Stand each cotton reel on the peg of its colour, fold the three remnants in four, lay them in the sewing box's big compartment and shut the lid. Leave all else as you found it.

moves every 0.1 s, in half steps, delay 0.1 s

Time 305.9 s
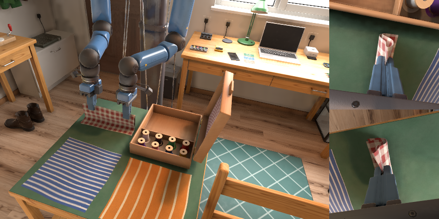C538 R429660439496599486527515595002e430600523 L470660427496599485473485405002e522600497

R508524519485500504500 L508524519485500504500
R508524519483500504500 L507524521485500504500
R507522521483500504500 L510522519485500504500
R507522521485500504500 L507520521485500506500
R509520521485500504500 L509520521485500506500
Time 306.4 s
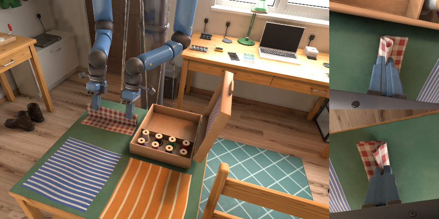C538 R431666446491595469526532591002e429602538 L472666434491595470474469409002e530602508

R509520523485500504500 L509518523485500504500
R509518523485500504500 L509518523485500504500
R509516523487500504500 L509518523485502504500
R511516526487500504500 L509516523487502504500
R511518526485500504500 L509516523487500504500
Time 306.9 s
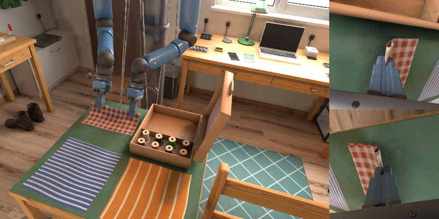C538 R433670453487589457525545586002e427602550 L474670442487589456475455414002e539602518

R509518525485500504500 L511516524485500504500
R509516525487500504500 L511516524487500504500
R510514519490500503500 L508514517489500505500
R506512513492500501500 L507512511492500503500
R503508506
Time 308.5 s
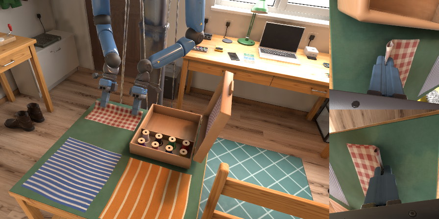C538 R436673461484582445523557579002e422600561 L476674450484582445478443421002e549600523

R502504498500500500500
hold
hold
hold
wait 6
R505502507 L506500503
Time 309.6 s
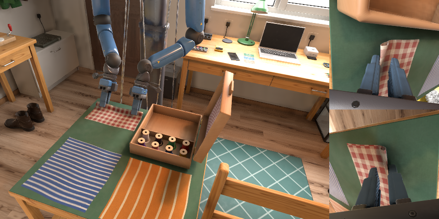C538 R436673461484582445523557579018e422600561 L476674449484582445478442421018e549600523

R506498515 L509496511
R509494521500498500500 L509492521502500498500
R511492526 L511490526
R511488526508500497500 L509486521508502497500
R509484521515500496500 L510486517515502496500
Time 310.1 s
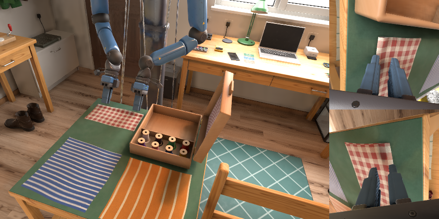C538 R437671467485582446522557579018e419598564 L477671455485583446477444421018e553599524

R508482515517500496500 L508484513519500494500
R506484513517500496500 L507484511519500494500
R505486509515500496500 L505486507515500496500
R505490507511500495500 L505490505510500497500
R506496503506500499500 L502496500506500499500
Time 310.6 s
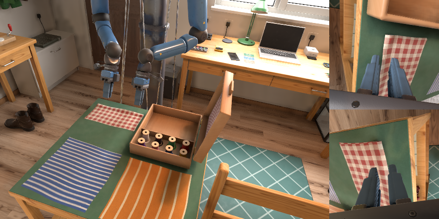C538 R439666471488590458525544586018e419598565 L479665460488590458475457413018e554598525

hold
hold
L502504496
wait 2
R493502495502500498540 L499502492504492502540
R481500494506500499540 L496500487508482503540
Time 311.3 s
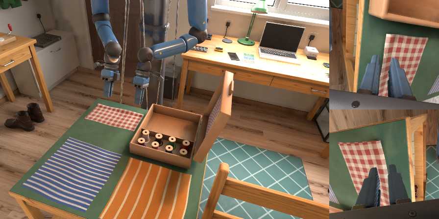C538 R439665472488591459525542587018e419598565 L479665460489591460475458413018e553598525

R473498493508500497540 L490500485512474503540
R467498490510500497540 L486500482513470506540
R463496489510500497538 L486498482513466508537
R465496490510500497500 L486498482513466506500
R465496491510500499500 L484498482515466506500
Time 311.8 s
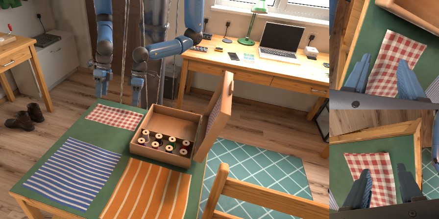C538 R432664470491593465526536590043e425599564 L476664458493594466496465406045e546600521

R463496491510500499500 L484498482515466506500
R463496489510500497500 L486496484513466506500
R465496490510500497500 L486496484513466508500
R465496490510500497500 L484498484515466508500
R463496489510500497500 L482498484515466506500
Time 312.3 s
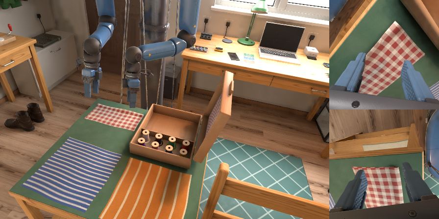C538 R420661468494597475526526593060e430600559 L471662454496597477533480408060e537602515

R466496486510500497500 L482500484513466506500
R468496482510500499500 L482502486511466505500
R473498478510500499500 L479506487510464503500
R475498473510502499500 L479512489510464501500
R478498467508502499500 L477514491508464501500
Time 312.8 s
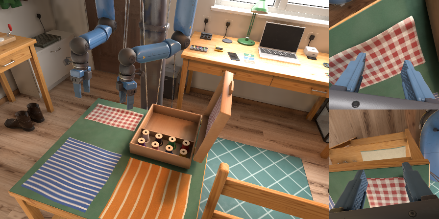C538 R410660464496599484526516595060e430602549 L465661450497599488563492423060e529602508

R478498463508500497500 L477514491508464501500
R478500463508500497500 L477514491508464501500
R480500463508500499500 L477516491508464501500
R480498465508500499500 L477514491508464501500
R478498465508500499500 L477516491508464501500
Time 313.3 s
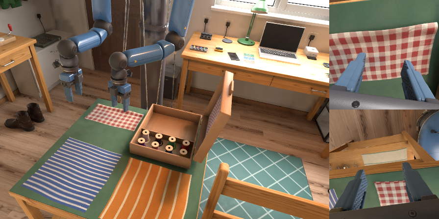C538 R404659455498600492527508596060e427602534 L458665449499600495586498449060e522601501

R480500463508500499500 L481524492506468501500
R480500465508500497500 L485534494506476501500
R484498470 L491542495504488501500
R489500478504500499500 L499542496
R496502487 L500526498
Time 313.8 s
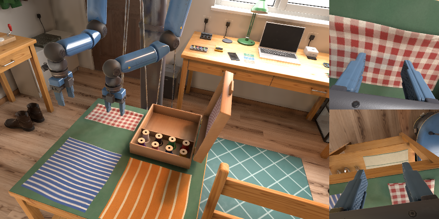C538 R398657447500600499527501596060e423600521 L453672447500600500596500473060e515599496

L502510498
hold
hold
hold
L502508496
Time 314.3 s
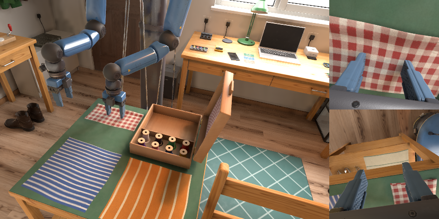C538 R397657446500600500527500596060e423599519 L453675447500600500596500472060e515599495

L501510496
L501510496
L502512498
L502512498
L502512498
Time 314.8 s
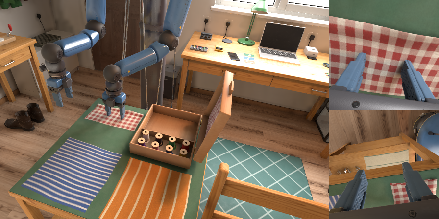C538 R397657446500600500527500596060e423599519 L453677447500600500596500472060e515599495

hold
hold
hold
L502512498500498500497
hold
L502510498
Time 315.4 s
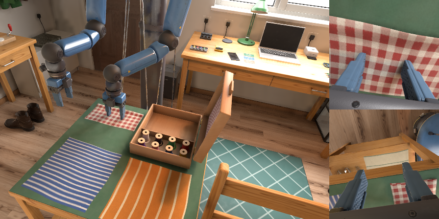C538 R398657446500600500527500596060e423599519 L453677447500600500596500473060e514599495

L502510498502500500500
L502510498502500500497
hold
L502510498500500500497
hold
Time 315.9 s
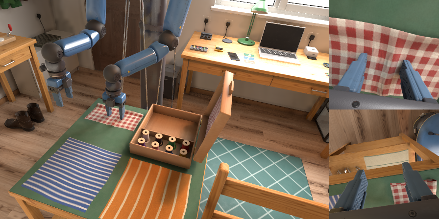C538 R398657446500600500527500596060e423599519 L453677447500600500596500473054e514599495

L502510498500500500497
hold
L502510498502500500497
hold
L502510496500500500497
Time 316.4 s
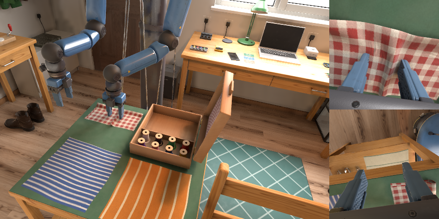C538 R398657446500600500527500596060e423599519 L453677447500600500596500473049e514599495

hold
L502510498500500500497
hold
L502510498502500500497
hold
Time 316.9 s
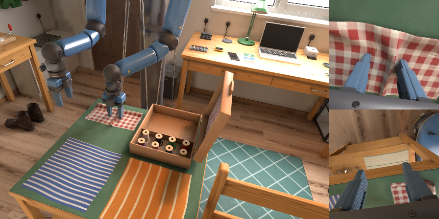C538 R398657446500600500527500596060e423599519 L453677447500600500596500473043e514599495

L502510498500500500497
hold
L502510498502500500497
hold
L502512498500500500497
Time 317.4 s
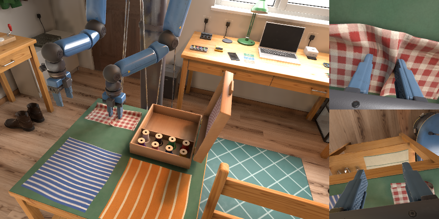C538 R398657446500600500527500596060e423599519 L453677447500600500596500473038e514599495

hold
L504510499500500500497
hold
L502512498502500500497
hold
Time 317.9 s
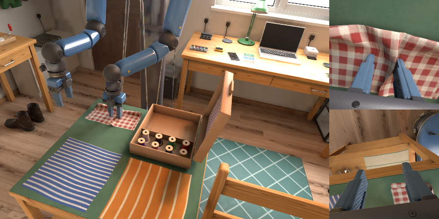C538 R397657446500600500527500596060e423599519 L453677447500600499596500473032e515599495

L504512499500500500497
hold
L502510498502500500497
hold
L502512498500500500497
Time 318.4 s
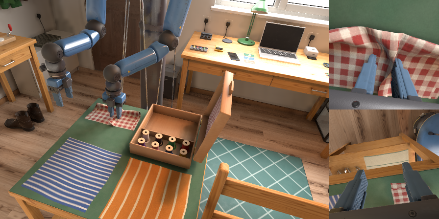C538 R398657446500600500527500596060e423599519 L453677447500600500596500473028e514599495

hold
L502510498502502500497
hold
L502510498500500500497
L502512498
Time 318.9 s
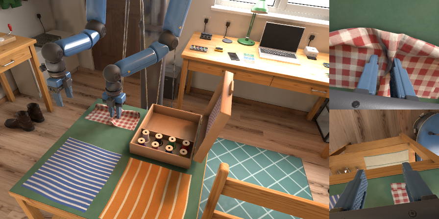C538 R398657446500600500527500596060e423599519 L453677447500600500596500473021e514599495

L502512498500500500497
hold
L502510498502500500497
hold
L504512497500500500497
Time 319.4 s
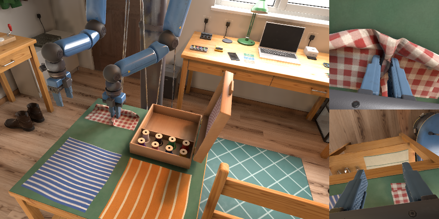C538 R398657446500600500527500596060e423599519 L453677447500600500596500473017e514599495

L504512499500500500500
L502510498500500500497
hold
L502510498502500500497
hold
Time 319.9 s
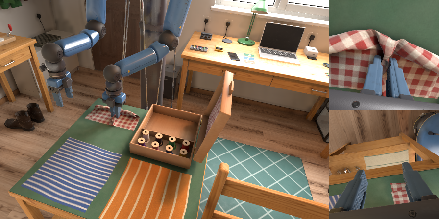C538 R398657446500600500527500596060e423599519 L453677447500600500596500473010e515599495

L502512498500500500497
L502510498
L502510498500500500497
hold
hold
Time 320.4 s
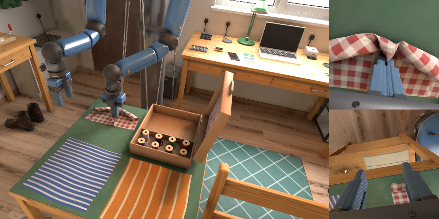C538 R398657446500600500527500596060e423599519 L453677447500600499596500473002e515599495

L504512497
hold
L504512499502500500506
hold
hold
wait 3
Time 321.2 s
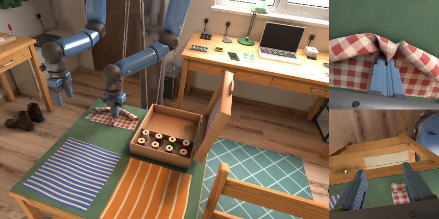C538 R398657446500600500527500596060e423599519 L453677447499600500596501473002e515599495

L504512499500500498540
L504510499500500498540
L504510497500500500540
L504510497502500500531
hold
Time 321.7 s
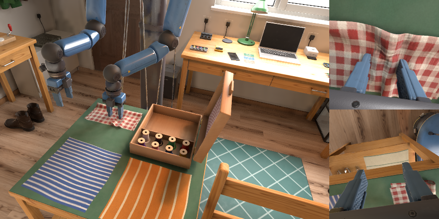C538 R397657446500600500527500596060e423599519 L453677447500600499596500473044e515599495

hold
L504510499500500500500
hold
L504512499
hold
L504510499
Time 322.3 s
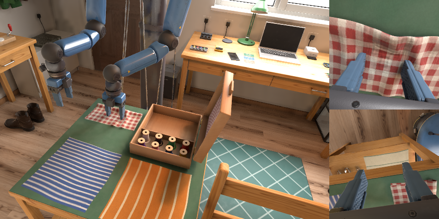C538 R397657446500600500527500596060e423599519 L453677447500600500596500473060e514599495

hold
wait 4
L502494498
L504484499
L502478496
L502478498
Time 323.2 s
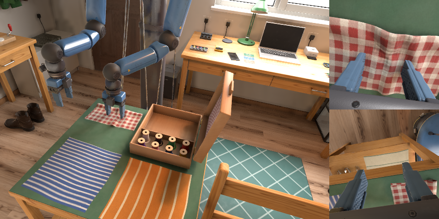C538 R397657446500600500527500596060e423599519 L453674447500600500596500473061e515599496

L500486498
hold
hold
hold
L506504513500502500519
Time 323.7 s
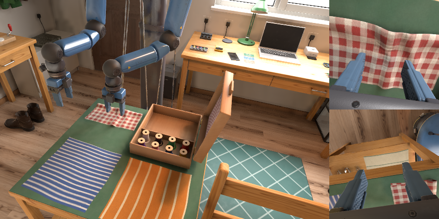C538 R397657446500600500527500596060e423599519 L453671448500600500596500473061e516599496

L510504532
L513502538
L513502538
L514504536502500498500
L510504534
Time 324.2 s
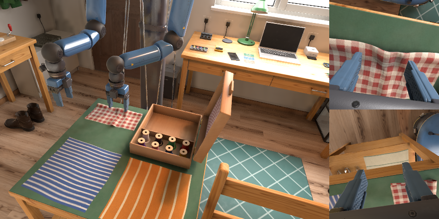C538 R398657446500600500527500596060e423599519 L456671457500600500596500472079e521601502

L506504519
hold
hold
hold
L502508496
L502516496
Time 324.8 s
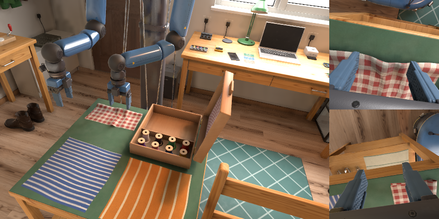C538 R397657446500600500527500596060e423599519 L457671461501600500596500472080e523601504

L501518496500500502500
L500518498
L502518498
L502516496500498500500
L502510496
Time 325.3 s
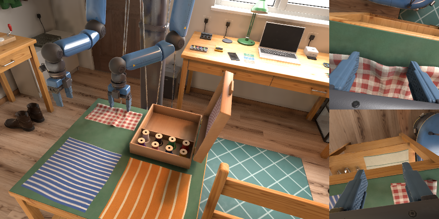C538 R397657446500600500527500596060e423599519 L457675461500600500596500472080e523601504

hold
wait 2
L501504496
L501506496
L501508496
L502508498
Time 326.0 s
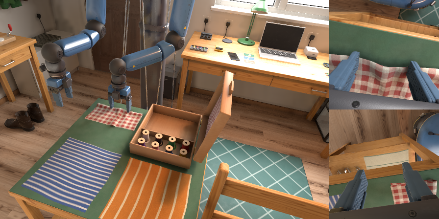C538 R397657446500600500527500596060e423599519 L457676461500600500596500473080e523601504

L502508498
L502508498
L501508496
hold
hold
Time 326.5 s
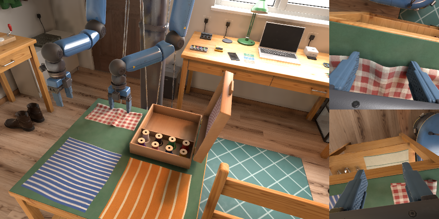C538 R398657446500600500527500596060e423599519 L457677461500600500596500473080e523601504

hold
L502506496502500500497
hold
L502508496
L502508498500500500497
hold
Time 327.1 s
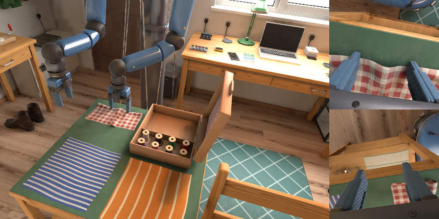C538 R397657446500600500527500596060e423599519 L457677461500600500596500473077e523601504

L502508498502500500497
hold
L502510496502500500497
hold
L502508498500500500497
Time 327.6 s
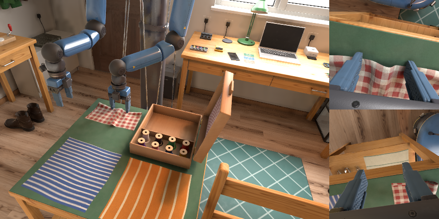C538 R398657446500600500527500596060e423599519 L457677461500600500596500473070e523601504

hold
L502508496502502500497
hold
L502508498502500500497
hold
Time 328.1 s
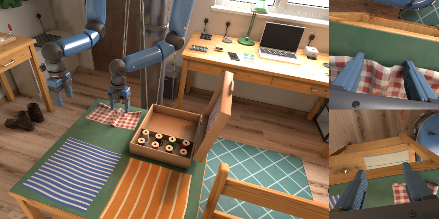C538 R398657446500600500527500596060e423599519 L457677461500600500596500473065e523601504

L502508498500500500497
hold
L502508498502500500497
hold
L502508496502500500497
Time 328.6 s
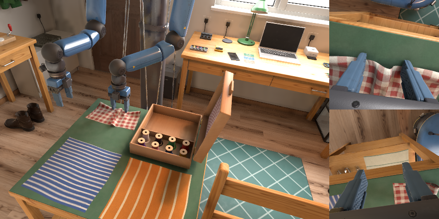C538 R398657446500600500527500596060e423599519 L456677461500600500596500473058e523601504

hold
L502508498500500500497
hold
L502508498502500500497
hold
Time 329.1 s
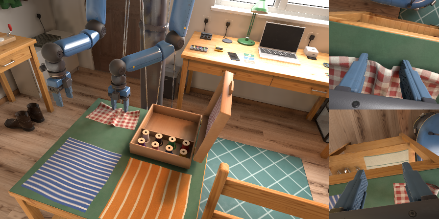C538 R398657446500600500527500596060e423599519 L457677461500600499596500473053e523601504

L502510496502500500497
hold
L502508498500500500497
hold
L502510496502500500497
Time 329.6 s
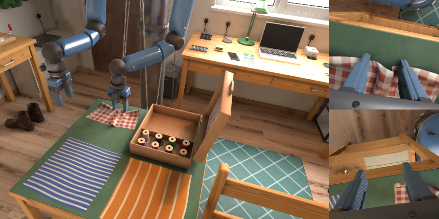C538 R398657446500600500527500596060e423599519 L457677461500600500596500473047e523601504

hold
L502508498502500500497
hold
L502508496500500500497
L502510498
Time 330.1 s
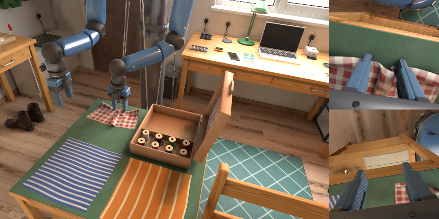C538 R398657446500600500527500596060e423599519 L456677461500600500596500473042e523601504

L502510498502500500497
hold
L502508498502500500497
hold
hold
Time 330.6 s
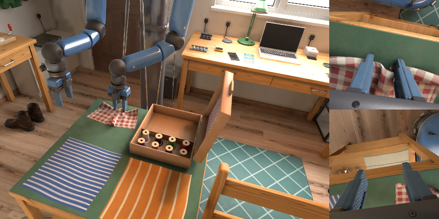C538 R398657446500600500527500596060e423599519 L456677461500600500596500473035e523601504

hold
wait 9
L502510496500500500497
hold
L502508498
L504508499502500500497
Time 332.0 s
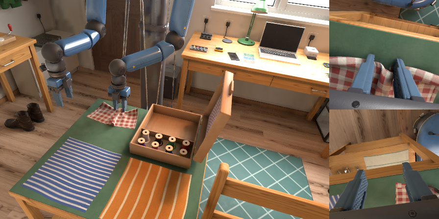C538 R398657446500600500527500596060e423599519 L456677461500600499596500473033e523601504

hold
L502508496502500500497
L502510498
L502510498500500500497
L502508498
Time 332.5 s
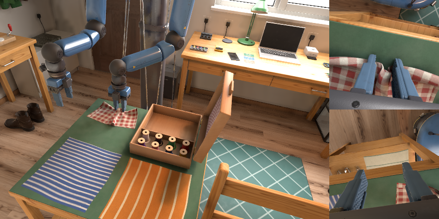C538 R398657446500600500527500596060e423599519 L457677461499600500596501473029e523601504

L502508496502502500497
hold
L502510498502500500497
hold
L502508498502500500497
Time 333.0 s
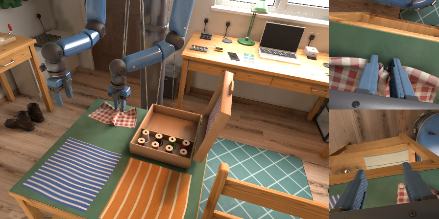C538 R398657446500600500527500596060e423599519 L457677461499600500596501473022e523601504

hold
L502508496500500500497
hold
L502510498502500500497
hold
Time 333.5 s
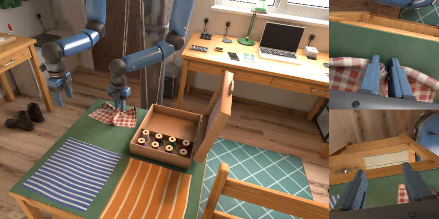C538 R397657446500600500527500596060e423599519 L456677461499600500596500473017e523601504

L502508498502500500497
hold
L502510498500500500497
hold
L502508498502500500497
